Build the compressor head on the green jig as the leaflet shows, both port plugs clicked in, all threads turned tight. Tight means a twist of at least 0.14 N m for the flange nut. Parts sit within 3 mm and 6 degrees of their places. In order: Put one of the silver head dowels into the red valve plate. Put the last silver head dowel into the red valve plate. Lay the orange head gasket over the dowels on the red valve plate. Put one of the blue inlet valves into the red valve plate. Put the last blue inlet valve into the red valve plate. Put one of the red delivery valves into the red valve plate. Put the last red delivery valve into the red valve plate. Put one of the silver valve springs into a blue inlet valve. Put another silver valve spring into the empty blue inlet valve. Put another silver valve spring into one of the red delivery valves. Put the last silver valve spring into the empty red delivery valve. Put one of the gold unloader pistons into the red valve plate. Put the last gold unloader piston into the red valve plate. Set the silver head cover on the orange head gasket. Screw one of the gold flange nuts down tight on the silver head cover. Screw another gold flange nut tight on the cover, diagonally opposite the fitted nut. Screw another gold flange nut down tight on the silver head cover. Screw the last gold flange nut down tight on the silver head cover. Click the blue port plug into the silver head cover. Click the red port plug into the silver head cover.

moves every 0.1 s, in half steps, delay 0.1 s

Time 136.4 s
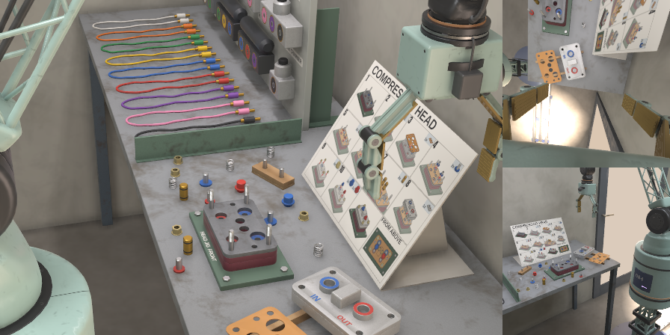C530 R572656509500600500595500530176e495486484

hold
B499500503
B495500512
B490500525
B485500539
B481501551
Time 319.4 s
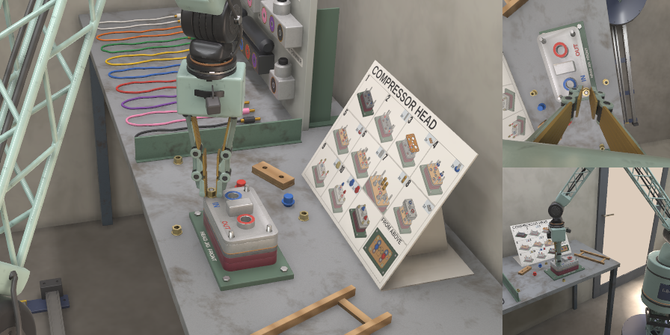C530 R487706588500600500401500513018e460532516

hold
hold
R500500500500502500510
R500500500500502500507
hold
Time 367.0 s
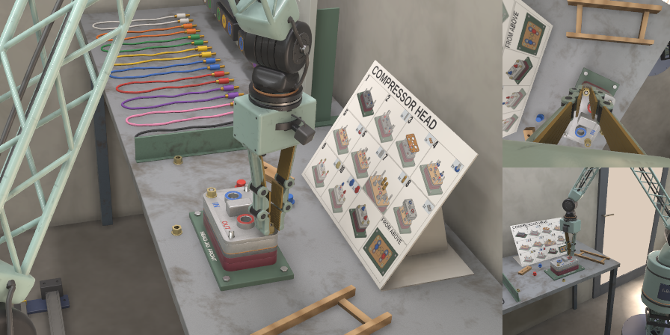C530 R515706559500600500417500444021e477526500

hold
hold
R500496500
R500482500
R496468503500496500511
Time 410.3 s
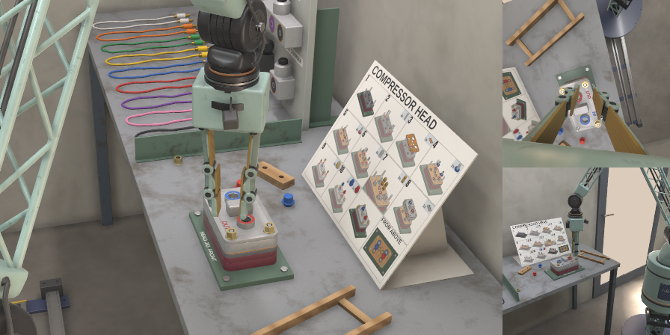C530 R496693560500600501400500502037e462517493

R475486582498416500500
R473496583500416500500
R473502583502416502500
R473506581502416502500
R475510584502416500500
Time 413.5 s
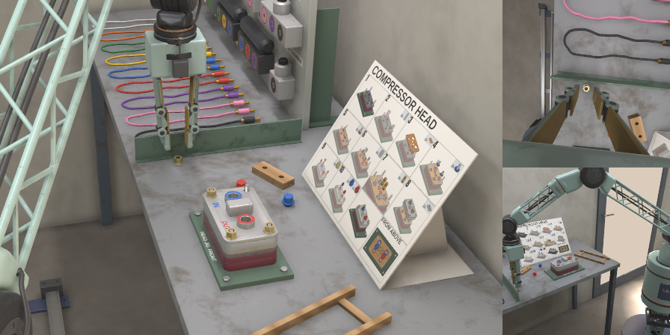C530 R466716654500600500597500526037e448571554

R500520500
R500534500500502500500
R500540500500504500500
R500534500
R500522500
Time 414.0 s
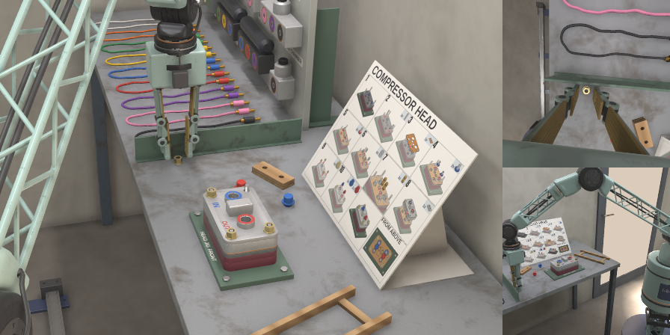C530 R466724654500600500597500524037e448575556

R500508500
R500506500
hold
R500500500500500500477
hold
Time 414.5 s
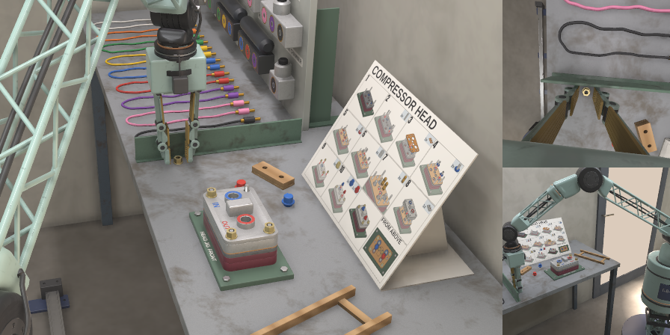C530 R466725654500600500597500524037e448576557

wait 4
R500500500500500500494
hold
hold
R500486498
R503468494500494500500
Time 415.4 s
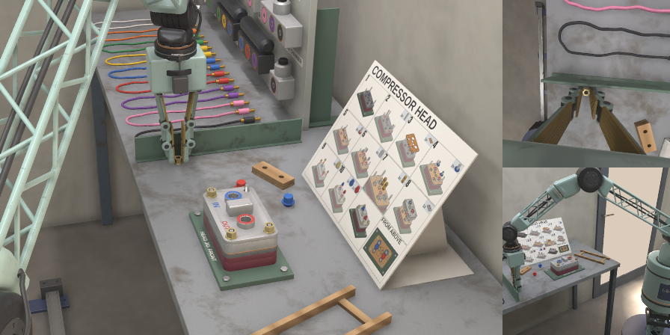C530 R466725654500600500597500524018e448575556

R512442481500470500500
R522428467500442500500
R535428448500426502500
R543442435498422502500
R546458425496424499500
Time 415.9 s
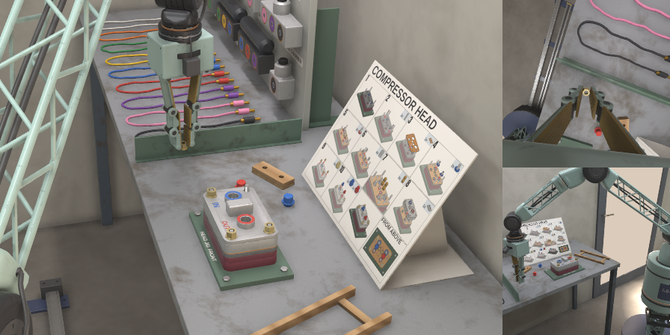C530 R471710646500600502579499562018e451560546

R548466422496424499500
R550472422496424499500
R550476424496426499500
R548480424496426498500
R550482422496426498500
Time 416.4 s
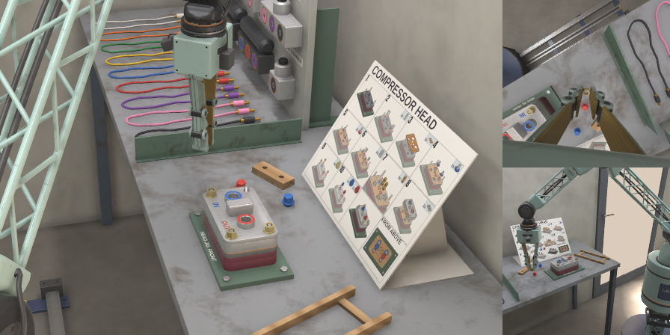C530 R484702626499600501522499598018e458546532

R550486422496426499500
R550486422496428499500
R550490422498428500500
R550492422498428498500
R548498426498432498500
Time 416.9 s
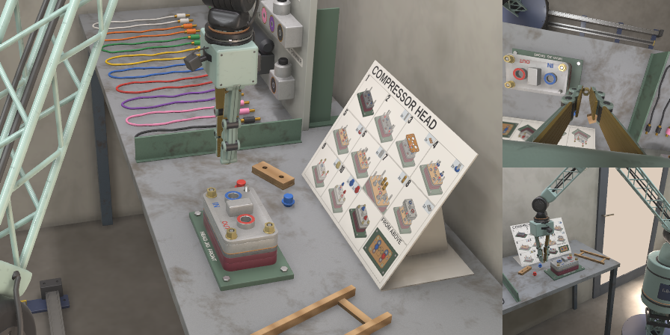C530 R497698606499600502456498590018e465536519

R538502438496448499500
R530510453496466499500
R517514476
R505514491
R500510500498500498500
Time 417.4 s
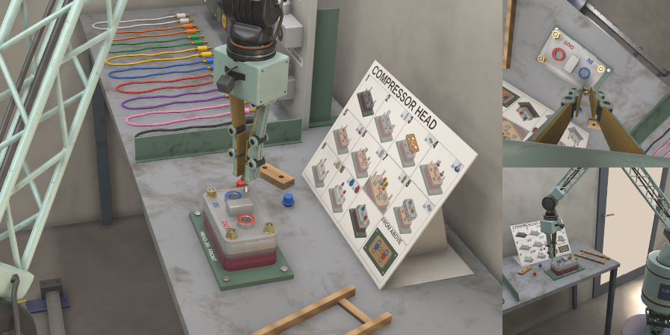C530 R505700593499600501429499571018e469534515

R500504500
hold
hold
hold
hold
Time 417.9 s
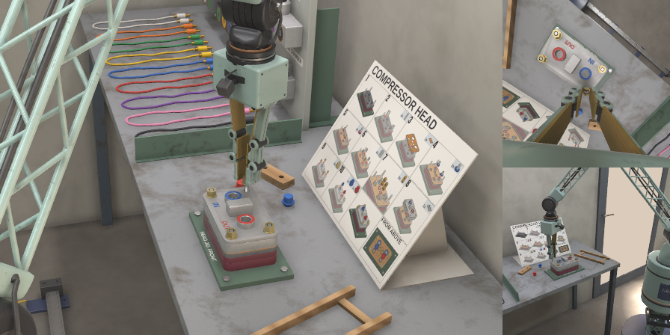C530 R505701593500600500429500570018e469535516

hold
R500502500
R500506500
R500510500
R500512502
R500512502
R500512500
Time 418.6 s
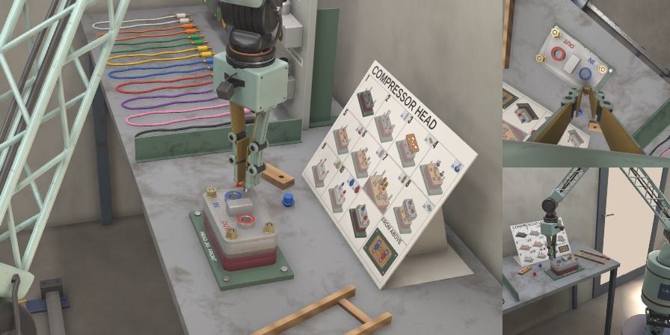C530 R505703594500600500429500570018e469536517

hold
hold
R500502500500534500500
R500502502500568500500
R500500502500584500500
